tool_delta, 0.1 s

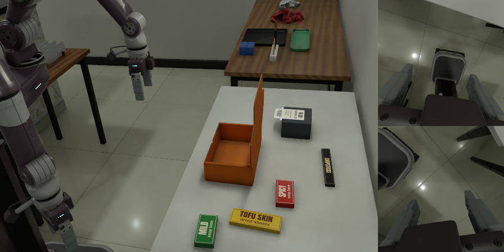R -383 726 662, 0 100 1, 69 1 -72, 78. L -200 566 1145, 0 100 0, -16 0 -99, 94. Base. Camera 1666, -4 53 84, 100 8 0

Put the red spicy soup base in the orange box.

R482523519498500485500 L500500500
